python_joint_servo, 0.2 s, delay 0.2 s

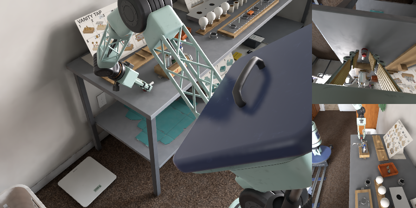R joints 7 47 97 -58 49 130, 835 -312 836, -2 -65 -76, 100 -3 0, 44. Torso joints 17. Base. Camera -39 521 1842, 50 -52 -69, -75 -66 -5
arm.servo_j([0.115, 0.828, 1.697, -1.018, 0.858, 2.270])
arm.gripper.move(0.044)
torso.move(0.017)
base.move(0.000, 0.000, 0.000)

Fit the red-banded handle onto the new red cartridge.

arm.servo_j([0.236, 0.778, 1.646, -0.570, 0.719, 1.797])
